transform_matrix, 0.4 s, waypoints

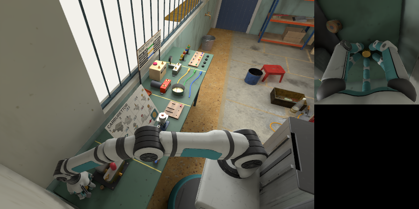R 698 315 15, 0 0 -100, 94 34 0, 34, tips 0 -25 147, 23 -8 147, 14 20 146, -14 20 147, -23 -8 147. Base. Camera 234 391 935, 29 -62 -73, -91 -41 -1
matrix: -0.337 0.941 -0.003 0.698 0.941 0.337 -0.004 0.315 -0.003 -0.004 -1.000 0.015; gripper: 0.034; thumb: 0.000 -0.025 0.147; index: 0.023 -0.008 0.147; middle: 0.014 0.020 0.146; ring: -0.014 0.020 0.147; little: -0.023 -0.008 0.147
base: 0.000 0.000 0.000

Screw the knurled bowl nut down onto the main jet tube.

matrix: -0.326 0.945 -0.002 0.697 0.945 0.326 -0.004 0.314 -0.003 -0.003 -1.000 0.014; gripper: 0.024; thumb: 0.000 -0.020 0.147; index: 0.018 -0.006 0.147; middle: 0.011 0.016 0.146; ring: -0.011 0.016 0.147; little: -0.018 -0.006 0.147
